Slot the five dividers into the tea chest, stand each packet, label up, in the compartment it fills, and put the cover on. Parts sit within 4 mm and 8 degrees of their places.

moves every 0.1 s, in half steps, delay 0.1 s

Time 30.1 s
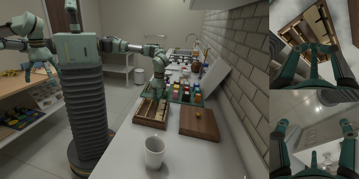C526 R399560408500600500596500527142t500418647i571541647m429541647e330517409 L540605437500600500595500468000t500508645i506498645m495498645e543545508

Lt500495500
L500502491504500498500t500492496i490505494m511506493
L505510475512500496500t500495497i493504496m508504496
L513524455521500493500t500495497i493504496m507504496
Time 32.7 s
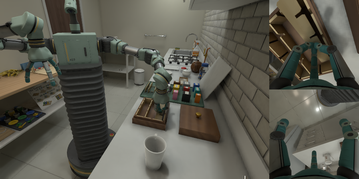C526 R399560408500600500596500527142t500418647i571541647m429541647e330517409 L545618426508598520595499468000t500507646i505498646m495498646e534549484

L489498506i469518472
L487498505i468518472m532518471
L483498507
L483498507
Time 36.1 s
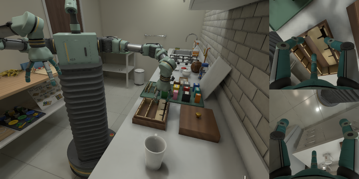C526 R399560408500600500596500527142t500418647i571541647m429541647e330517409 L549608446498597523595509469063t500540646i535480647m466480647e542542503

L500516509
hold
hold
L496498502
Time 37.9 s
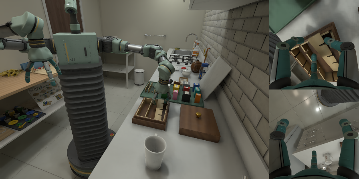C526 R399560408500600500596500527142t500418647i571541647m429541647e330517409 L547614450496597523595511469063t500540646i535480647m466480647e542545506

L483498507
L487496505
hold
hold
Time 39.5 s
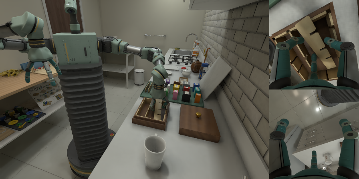C526 R399560408500600500596500527142t500418647i571541647m429541647e330517409 L542618439506598520598499478063t500540646i535480647m466480647e540548498

hold
hold
Lt500496500i496502500m504503500
Lt500495500i495503500m505503500
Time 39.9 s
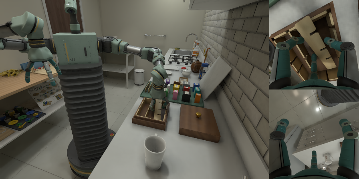C526 R399560408500600500596500527142t500418647i571541647m429541647e330517409 L542618439507598520598498478063t500540646i534480647m466480647e540549498

hold
Lt500495500i495503500m505503500
Lt500497500i496502499m505503499
Lt500490497i489507496m512507496
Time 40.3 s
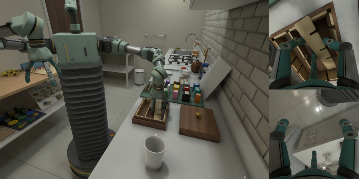C526 R399560408500600500596500527142t500418647i571541647m429541647e330517409 L542618439507598520598498478054t500536647i530482647m471483647e540549498

Lt500484495i482511492m518512492
Lt500482494i483512492m517512492
Lt500479493i488513494m512513494
Lt500481494i497512498m504513497
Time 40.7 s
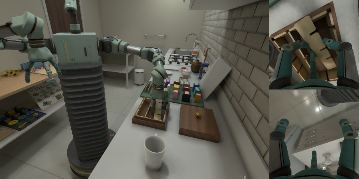C526 R399560408500600500596500527142t500418647i571541647m429541647e330517409 L542618439507598520598498478036t500535647i516485642m485485643e540549498

Lt500483495i496509498m505509497
Lt500485496i498507499m502508499
Lt500488497i501506500m499506500
Lt500490498i504504501m496505501
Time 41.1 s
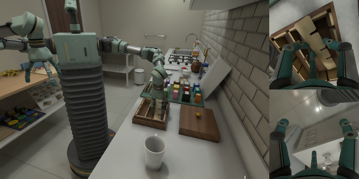C526 R399560408500600500596500527142t500418647i571541647m429541647e330517409 L542618439507598520598498478036t500535647i515485643m486485643e540549498

Lt500492498i506503501m494504501
L498486501t500494499i507502502m492502502
L498466501t500495499i507502502
L498440501t500494499i502503500m498503500
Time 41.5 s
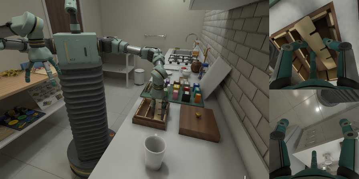C526 R399560408500600500596500527142t500418647i571541647m429541647e330517409 L542617439507598520598498478044t500536647i522483645m479484646e540548498

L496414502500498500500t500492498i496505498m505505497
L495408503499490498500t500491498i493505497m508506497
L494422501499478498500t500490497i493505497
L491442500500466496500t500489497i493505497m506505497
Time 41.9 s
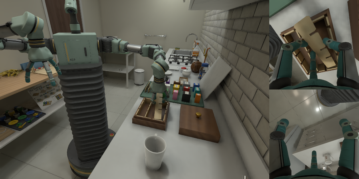C526 R399560408500600500596500527142t500418647i571541647m429541647e330517409 L542606439506598519598497481041t500536647i520484645m482484644e540544498

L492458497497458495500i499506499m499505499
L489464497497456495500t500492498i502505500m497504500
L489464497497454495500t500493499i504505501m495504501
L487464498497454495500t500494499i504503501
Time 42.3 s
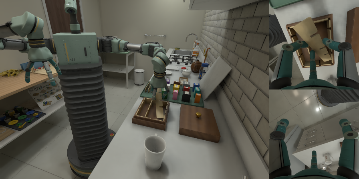C526 R399560408500600500596500527142t500418647i571541647m429541647e330517409 L541600439505598519600495502040t500535647i519484644m483483644e541541498

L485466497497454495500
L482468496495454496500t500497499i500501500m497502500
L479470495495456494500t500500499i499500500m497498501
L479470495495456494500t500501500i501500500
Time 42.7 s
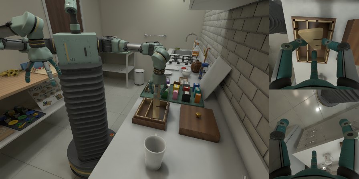C526 R399560408500600500596500527142t500418647i571541647m429541647e330517409 L539594437502598518595493529042t500532646i524484646m478488645e540539498

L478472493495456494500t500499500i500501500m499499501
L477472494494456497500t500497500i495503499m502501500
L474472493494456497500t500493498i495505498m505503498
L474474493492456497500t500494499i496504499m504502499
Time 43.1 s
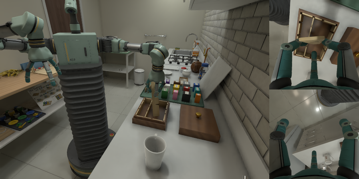C526 R399560408500600500596500527142t500418647i571541647m429541647e330517409 L536591436501599515587491549041t500532647i523484646m477487646e540539498

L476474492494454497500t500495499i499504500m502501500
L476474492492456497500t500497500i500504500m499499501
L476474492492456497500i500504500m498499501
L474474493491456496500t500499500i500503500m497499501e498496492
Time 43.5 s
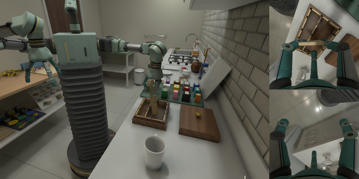C526 R399560408500600500596500527142t500418647i571541647m429541647e330517409 L532587435499599511571493570040t500531647i524484647m479488645e540540498

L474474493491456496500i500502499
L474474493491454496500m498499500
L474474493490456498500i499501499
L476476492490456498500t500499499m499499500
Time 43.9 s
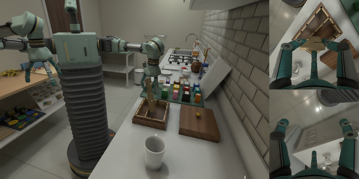C526 R399560408500600500596500527142t500418647i571541647m429541647e330516409 L529584433499600506554495584042t500531647i525484646m477487646e541539498

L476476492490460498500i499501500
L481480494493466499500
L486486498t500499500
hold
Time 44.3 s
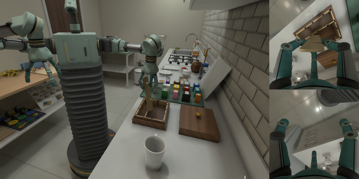C526 R399560408500600500596500527142t500418647i571541647m429541647e330517409 L526581432499600501535499594043t500531646i525484647m477487646e540540498

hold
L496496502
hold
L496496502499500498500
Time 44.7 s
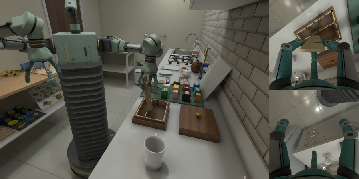C526 R399560408500600500596500527142t500418647i571541647m429541647e330517409 L525581432499600501533500595043t500532647i525484647m477487646e540540498

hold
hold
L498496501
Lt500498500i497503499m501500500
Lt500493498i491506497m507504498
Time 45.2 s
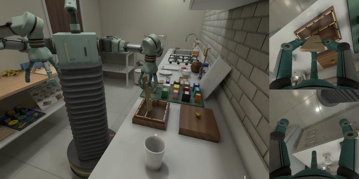C526 R399560408500600500596500527142t500418647i571541647m429541647e330517409 L525580432500600500533500595043t500532647i525484647m477487646e540540498

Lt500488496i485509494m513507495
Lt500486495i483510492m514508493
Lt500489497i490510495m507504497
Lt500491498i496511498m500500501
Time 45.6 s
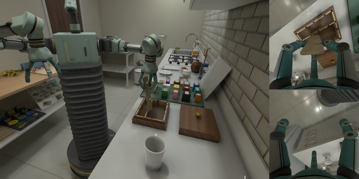C526 R399560408500600500596500527142t500418647i571541647m429541647e330517409 L525580432500600500533500595031t500529646i519482645m487492642e540540498

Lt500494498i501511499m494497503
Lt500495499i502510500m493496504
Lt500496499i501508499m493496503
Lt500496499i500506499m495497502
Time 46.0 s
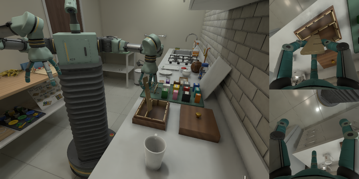C526 R399560408500600500596500527142t500418647i571541647m429541647e330517409 L525580432500600500533500595034t500530647i522483646m485491643e540540498

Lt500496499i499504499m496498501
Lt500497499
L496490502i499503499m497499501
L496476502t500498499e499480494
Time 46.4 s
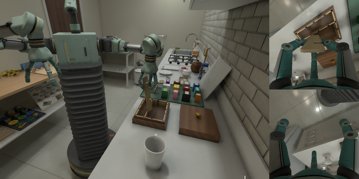C526 R399560408500600500596500527142t500418647i571541647m429541647e330517409 L525580432500600500533500595039t500530647i524484647m480488645e540540498

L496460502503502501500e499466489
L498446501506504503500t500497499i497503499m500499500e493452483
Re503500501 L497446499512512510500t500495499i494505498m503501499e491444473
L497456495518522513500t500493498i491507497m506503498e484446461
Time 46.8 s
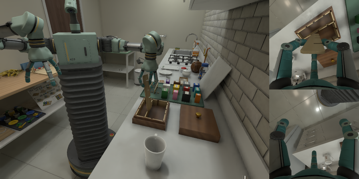C526 R399560408500600500596500527142t500418647i571541647m429541647e330516409 L525576432499600501533499594041t500531647i525484647m478488646e540536497

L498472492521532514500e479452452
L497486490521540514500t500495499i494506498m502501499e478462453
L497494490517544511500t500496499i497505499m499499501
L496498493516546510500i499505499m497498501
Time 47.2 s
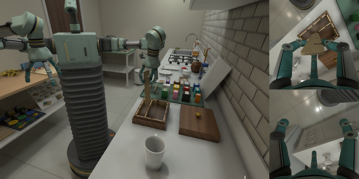C526 R399560408500600500596500527142t500418647i571541647m429541647e330516409 L525571431493599512547492588035t500530647i522483646m483490644e538528492

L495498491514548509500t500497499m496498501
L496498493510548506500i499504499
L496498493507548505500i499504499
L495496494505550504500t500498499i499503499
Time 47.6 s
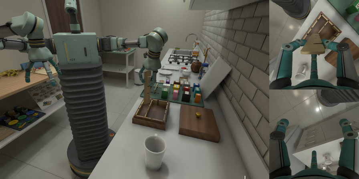C526 R399560408500600500596500527142t500418647i571541647m429541647e330516409 L525571429492597522568489573039t500531647i524484647m480488645e535524486

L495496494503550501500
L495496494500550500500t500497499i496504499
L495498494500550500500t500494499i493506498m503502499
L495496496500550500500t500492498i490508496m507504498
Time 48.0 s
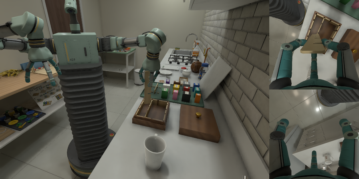C526 R399560408500600500596500527142t500418647i571541647m429541647e330516409 L525571428497597526585488552040t500531647i524484646m479488646e533521483

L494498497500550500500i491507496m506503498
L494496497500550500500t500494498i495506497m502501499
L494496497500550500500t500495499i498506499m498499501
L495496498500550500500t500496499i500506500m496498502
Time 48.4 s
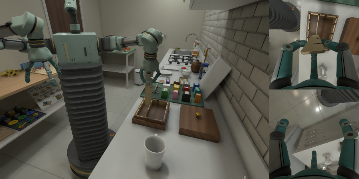C526 R399560408500600500596500527142t500418647i571541647m429541647e330516409 L525571427504596526595488528034t500530647i521483646m484491644e532519482

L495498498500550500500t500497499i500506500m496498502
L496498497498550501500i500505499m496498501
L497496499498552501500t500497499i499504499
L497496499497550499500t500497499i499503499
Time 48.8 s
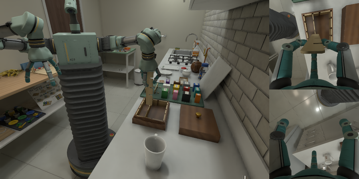C526 R399560408500600500596500527142t500418647i571541647m429541647e330516409 L525571426511596524599489501039t500531647i524484647m480489646e532517482

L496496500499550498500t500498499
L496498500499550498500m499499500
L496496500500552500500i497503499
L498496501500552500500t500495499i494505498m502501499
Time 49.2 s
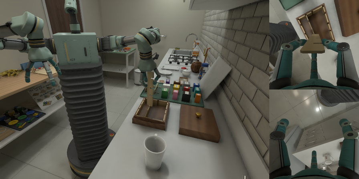C526 R399560408500600500596500527142t500418647i571541647m429541647e330516409 L525571426517597520596488474040t500531647i525484647m479488646e532516483

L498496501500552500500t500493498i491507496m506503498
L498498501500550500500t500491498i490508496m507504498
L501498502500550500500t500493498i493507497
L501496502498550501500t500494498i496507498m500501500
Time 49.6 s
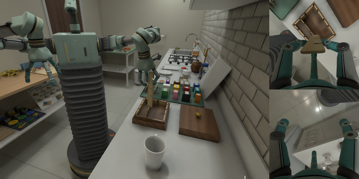C526 R399560408500600500596500527142t500418647i571541647m429541647e330516409 L525571425522597514583488446035t500530647i521483646m483490644e533515485

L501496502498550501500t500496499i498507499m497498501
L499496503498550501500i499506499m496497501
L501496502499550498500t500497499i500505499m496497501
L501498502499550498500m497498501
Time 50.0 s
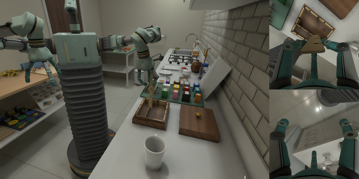C526 R399560408500600500596500527142t500418647i571541647m429541647e330516409 L525571425524597508568489428037t500530647i522483646m482490645e534515488

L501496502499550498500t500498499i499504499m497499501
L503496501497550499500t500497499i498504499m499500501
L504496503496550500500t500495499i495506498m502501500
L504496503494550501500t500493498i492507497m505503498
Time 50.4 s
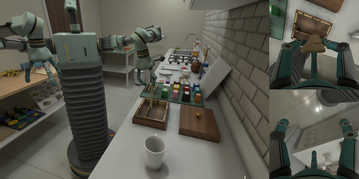C526 R399560408500600500596500527142t500418647i571541647m429541647e330516409 L526571425526597500546488412040t500531647i524484646m479488646e535515491

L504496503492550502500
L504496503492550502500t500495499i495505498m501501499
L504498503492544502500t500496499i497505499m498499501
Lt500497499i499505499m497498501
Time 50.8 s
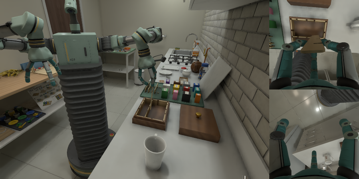C526 R399560408500600500596500527142t500418647i571541647m429541647e330516409 L527571424524597490521485403036t500530647i522483646m483490644e538516496

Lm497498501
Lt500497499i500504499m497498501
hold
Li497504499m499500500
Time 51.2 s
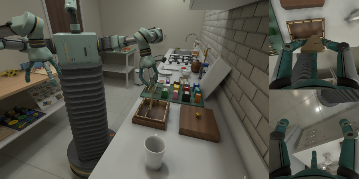C526 R399560408500600500596500527142t500418647i571541647m429541647e330516409 L528571424522596485509483402039t500531647i524484646m480488645e539517499

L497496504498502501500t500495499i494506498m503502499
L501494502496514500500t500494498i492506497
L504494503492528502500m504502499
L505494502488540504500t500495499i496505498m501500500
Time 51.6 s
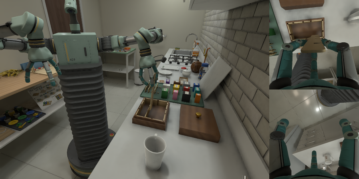C526 R399560408500600500596500527142t500418647i571541647m429541647e330516409 L528571424522596484507482402038t500530647i523484646m481489645e539517500

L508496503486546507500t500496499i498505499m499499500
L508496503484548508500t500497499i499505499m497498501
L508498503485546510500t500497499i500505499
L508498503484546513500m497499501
